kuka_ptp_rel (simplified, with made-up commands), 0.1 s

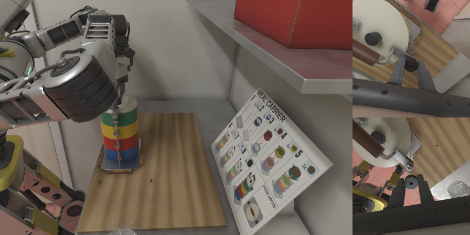R joints 116 43 -88 123 -63 95 39, 318 -131 271, 0 0 -100, 67 -74 0, 25. L joints 108 23 -88 104 108 -94 88, 377 38 248, 0 0 -100, -11 99 0, 25. Torso joints 387. Base. Camera 262 -791 599, 32 81 -50, 94 -35 4

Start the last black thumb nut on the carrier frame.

R: PTP_REL {A1 -0.17, A2 -0.30, A3 -0.12, A4 -0.29, A5 -0.24, A6 -0.12, A7 -0.05}
R: GRIP(0.0)
L: GRIP(0.0)
